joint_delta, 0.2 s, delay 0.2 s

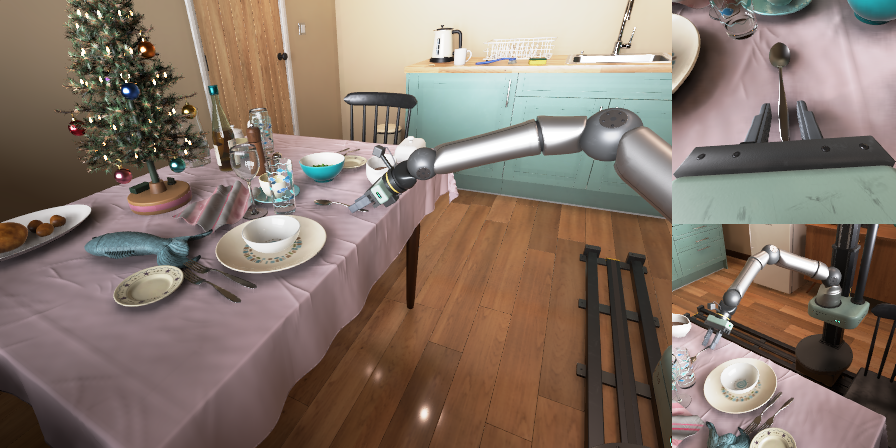R joints 51 64 62 75 -74 21 -158, 813 -189 15, 80 6 -60, 7 -100 0, 33. Torso joints 282. Base. Camera 376 623 455, 47 -75 -47, -86 -50 -7

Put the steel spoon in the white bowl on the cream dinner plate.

R498501498499499499502467 B500500500
